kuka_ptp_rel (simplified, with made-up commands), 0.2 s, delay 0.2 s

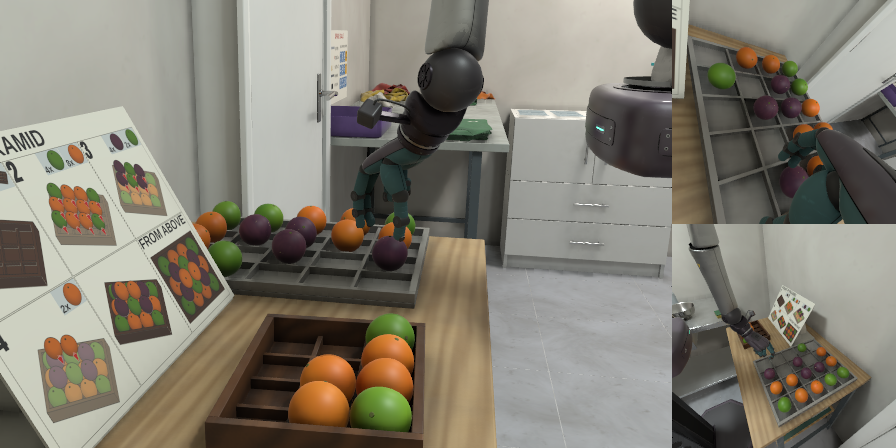R joints 2 45 14 131 65 -43 -14, 419 -19 942, 0 1 -100, 68 -73 0, 65, tips 15 7 125, 24 87 126, 6 87 125, -10 40 66, -21 39 60. Torso joints 831. Base. Camera 306 929 1205, 18 -95 -27, -98 -19 1

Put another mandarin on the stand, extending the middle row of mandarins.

PTP_REL {A1 7.48, A2 0.34, A3 -2.09, A4 -1.38, A5 -8.30, A6 2.71, A7 0.35}
GRIP(65.2)
